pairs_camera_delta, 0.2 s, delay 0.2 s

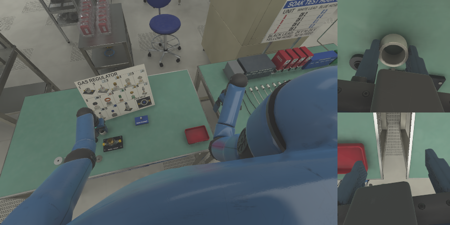R 321 -34 866, 0 49 87, 92 -34 19, 94. L -434 119 953, 0 49 87, 98 -19 11, 43. Base. Camera 916, 0 -49 -87

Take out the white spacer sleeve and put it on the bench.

R: position x=+0 y=+0 z=+0 | L: position x=+0 y=+2 z=+2 rotation rx=+0.1 ry=+0.0 rz=+0.0 grip=+11 | base forward=+0 left=+0 turn_left=+0.0
